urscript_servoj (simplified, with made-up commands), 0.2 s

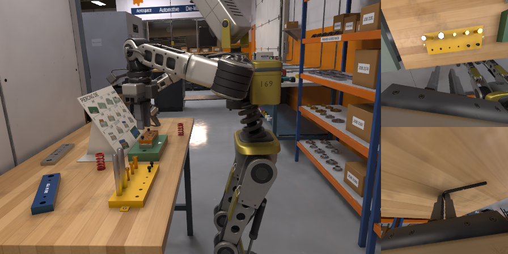R joints 88 42 -122 58 90 -88 -31, 465 -451 876, -35 -39 -85, 75 -67 0, 6. L joints 108 86 -91 117 99 -104 12, 334 385 1083, 0 0 -100, -34 -94 0, 23. Torso joints 451. Base. Camera 128 1194 1283, 8 -96 -25, -100 -8 -4
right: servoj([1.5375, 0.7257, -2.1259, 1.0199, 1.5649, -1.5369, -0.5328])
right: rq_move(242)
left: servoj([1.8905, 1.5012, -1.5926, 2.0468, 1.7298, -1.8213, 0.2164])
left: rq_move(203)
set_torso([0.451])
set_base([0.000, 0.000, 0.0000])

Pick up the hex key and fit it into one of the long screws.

right: servoj([1.5893, 0.7524, -2.1160, 1.0705, 1.5581, -1.5854, -0.5256])
right: rq_move(255)
left: servoj([1.8907, 1.5023, -1.5924, 2.0474, 1.7298, -1.8213, 0.2159])
set_base([0.000, 0.000, -0.0003])
